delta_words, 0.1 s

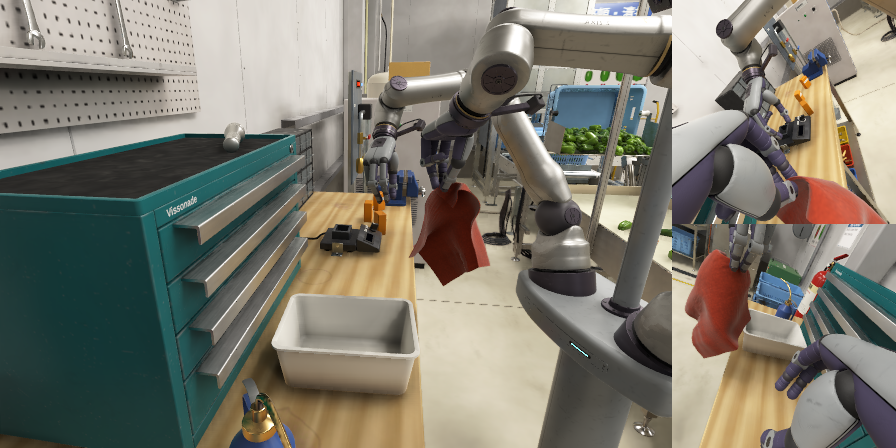R 129 249 925, 14 97 -18, -49 -9 -87, 45, tips 16 21 137, 25 82 138, 5 82 138, -11 30 88. L 200 168 705, -4 99 13, 26 14 -95, 0, tips 18 -46 135, 23 -61 138, 6 -58 136, -11 -28 70. Camera 464, 0 33 94, 100 1 0

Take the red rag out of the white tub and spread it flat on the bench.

R left 4 down 7 near 24 tipaway 1 ccw 5 close 1t500500500i500500500m500500500r500500499 L right 10 down 9 cw 9 open 1t502481492i499513495m500508495r500500500
